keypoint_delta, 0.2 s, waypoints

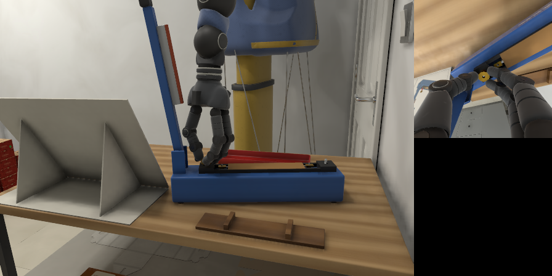R -14 246 738, -9 99 -10, 76 0 -65, 16, tips 0 -21 177, 15 18 179, -15 17 179. Base. Camera 356, -1 27 96, 100 4 0

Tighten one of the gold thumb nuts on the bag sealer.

R501501499512500493484500511t500508497i500493498m500496498
